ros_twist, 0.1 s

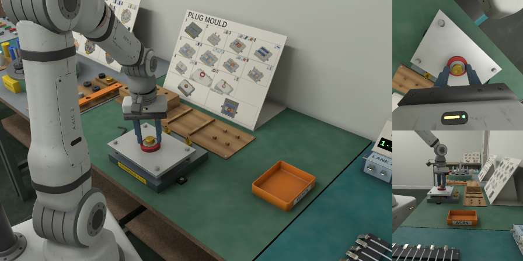R 340 225 90, 0 0 -100, -85 53 0, 42. Camera -23 -626 729, 43 71 -56, 84 -54 -4

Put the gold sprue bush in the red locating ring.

twist: {linear: {x: 0.000, y: 0.000, z: 0.000}, angular: {x: 0.00, y: 0.00, z: 0.00}}
gripper: {position: 0.050}
